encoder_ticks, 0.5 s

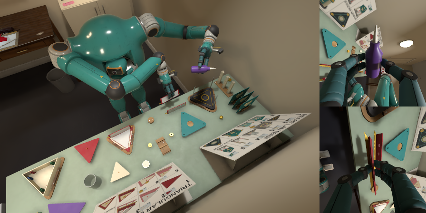R joints 98 -5 -79 91 52 -99 113, 334 202 90, 50 1 -87, 87 3 50, 0, tips 0 -9 145, 12 7 147, -12 7 146. L joints -4 58 40 121 -62 60 -50, 398 341 301, 63 -74 -24, 2 -29 96, 31, tips 0 26 145, 12 -22 147, -12 -22 147. Torso joints 465. Base. Camera 831 -95 886, -49 22 -85, 48 88 -5
3160,1989,1144,3086,2634,917,3329,0,0,-9,145,12,7,147,-12,7,146,2006,2706,2505,3429,1344,2730,1482,31,0,26,145,12,-22,147,-12,-22,147,465,0,0,2048

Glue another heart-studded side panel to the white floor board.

3176,2255,1213,3371,2728,974,3070,0,0,-1,142,12,1,144,-12,2,144,2006,2706,2505,3429,1343,2729,1483,16,0,14,142,12,-12,144,-12,-14,145,465,0,0,2048
